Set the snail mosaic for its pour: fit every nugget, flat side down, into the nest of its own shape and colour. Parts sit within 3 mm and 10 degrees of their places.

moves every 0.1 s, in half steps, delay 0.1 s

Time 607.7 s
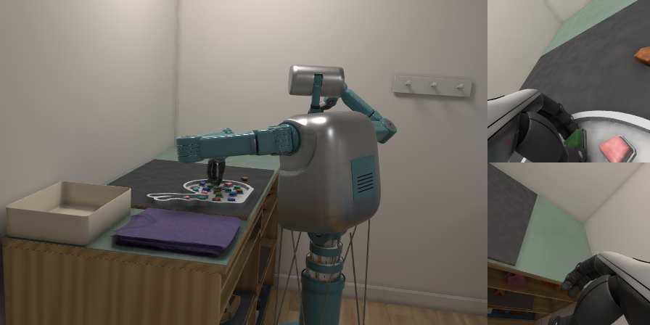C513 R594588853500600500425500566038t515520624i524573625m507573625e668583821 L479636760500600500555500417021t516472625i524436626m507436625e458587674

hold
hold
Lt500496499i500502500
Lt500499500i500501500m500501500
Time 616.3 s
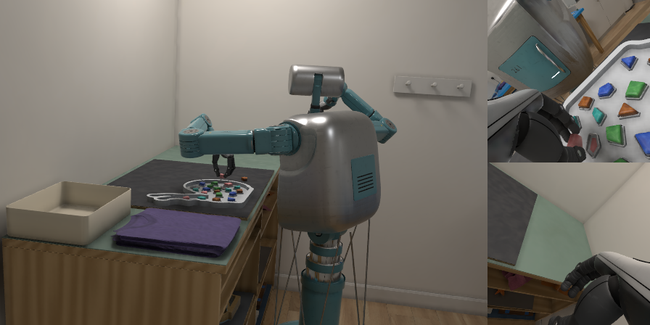C513 R594588853500600500425500566038t515520624i524573625m507573625e668583821 L486626750500600500404500528016t515470625i524439625m507439626e458585691

L506530486497494499500
L507542483498494501500t501494499
L504536487
L504526494500498500500
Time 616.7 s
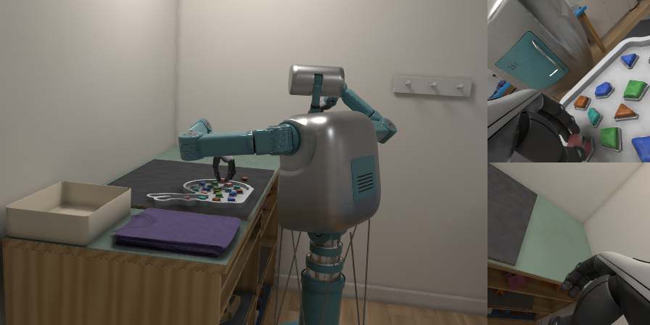C513 R594588853500600500425500566038t515520624i524573625m507573625e668583821 L487631748500600499403501525016t515470625i524439625m507439626e458588689

L501518497
L499514498
L500512500
L500508500
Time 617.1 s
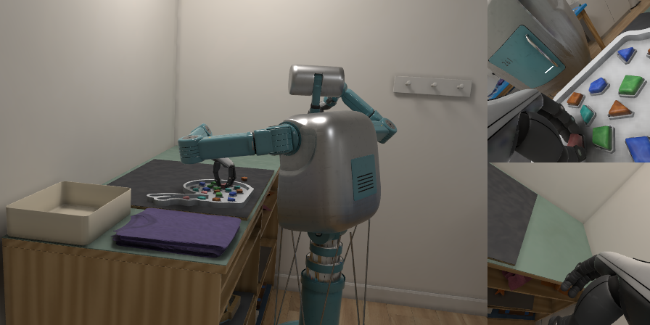C513 R594588853500600500425500566038t515520624i524573625m507573625e668583821 L487636747500600499403501524016t516470625i524439625m507439626e458590687

hold
hold
Lt500497499i500501500m500502500
Lt500501500i500501500m500501500
